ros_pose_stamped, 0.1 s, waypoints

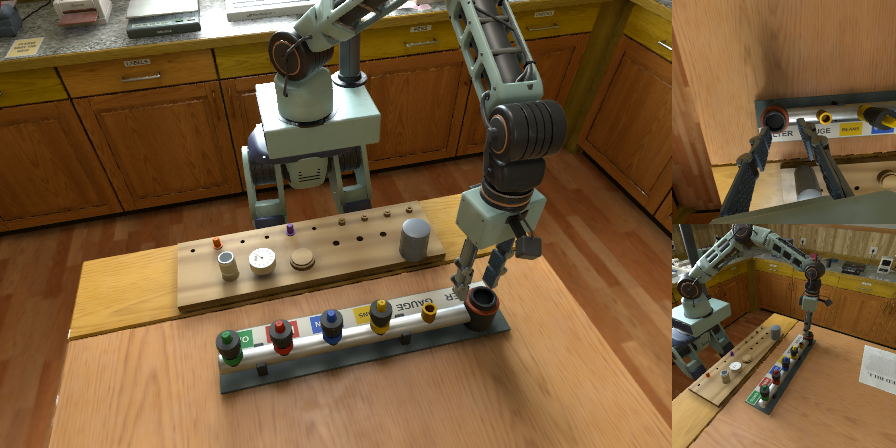R 590 172 111, 0 0 -100, 18 -98 0, 46. Base. Camera 976 -139 694, -69 15 -71, 23 97 -2
pose: {position: {x: 0.5900, y: 0.1718, z: 0.1110}, orientation: {x: -0.996, y: -0.092, z: -0.002, w: 0.000}}
gripper: {position: 0.0463}
base: {forward: 0.0000, left: 0.0000, turn_left: 0.000}

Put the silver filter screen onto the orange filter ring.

pose: {position: {x: 0.5784, y: 0.1479, z: 0.1166}, orientation: {x: -0.998, y: -0.059, z: -0.002, w: 0.000}}
gripper: {position: 0.0414}
base: {forward: 0.0002, left: -0.0002, turn_left: 0.000}
